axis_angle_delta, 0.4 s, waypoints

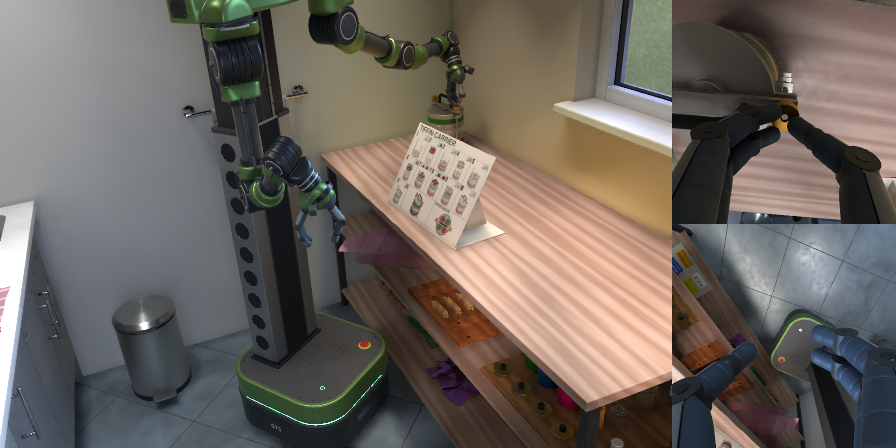R 395 -338 1011, -1 0 -100, -83 -56 1, 48, tips 0 -33 146, 12 32 146, -12 32 147. L 181 863 988, -1 1 -100, 84 -54 -1, 5, tips 0 12 145, 12 -11 146, -12 -10 146. Base. Camera 1292 -1418 1762, -55 70 -45, 81 58 -9

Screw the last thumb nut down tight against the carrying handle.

right position: 0.0 0.1 0.0; gripper: 4.9; thumb: 0.0 0.0 0.0; index: 0.0 0.0 0.0; middle: 0.0 0.0 0.0
left position: 0.2 -0.1 0.5; rotation: -0.83 -0.53 0.14 0.9; gripper: 0.7; thumb: 0.0 0.1 0.1; index: 0.0 -0.1 0.0; middle: 0.0 -0.1 0.0
base: 0.0 0.0 0.0
